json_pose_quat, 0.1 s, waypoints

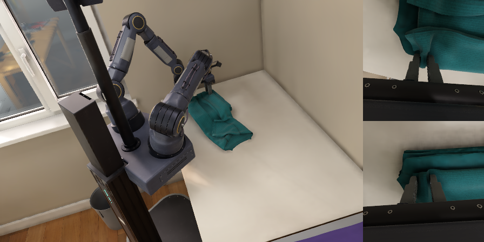R 588 109 78, 0 0 -100, -32 -95 0, 23. L 442 158 80, 0 0 -100, -32 -95 0, 14. Base. Camera -436 -996 1048, 46 65 -60, 70 -68 -20
{"right": {"position": [0.588, 0.109, 0.078], "rotation": [0.000, 0.987, -0.160, -0.001], "gripper": 0.023}, "left": {"position": [0.442, 0.158, 0.080], "rotation": [0.001, -0.987, 0.160, 0.001], "gripper": 0.014}, "base": [0.000, 0.000, 0.000]}

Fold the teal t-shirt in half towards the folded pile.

{"right": {"position": [0.590, 0.113, 0.078], "rotation": [0.000, 0.986, -0.164, 0.001], "gripper": 0.031}, "left": {"position": [0.443, 0.162, 0.078], "rotation": [-0.001, -0.987, 0.160, 0.001], "gripper": 0.028}, "base": [0.000, 0.000, -0.001]}
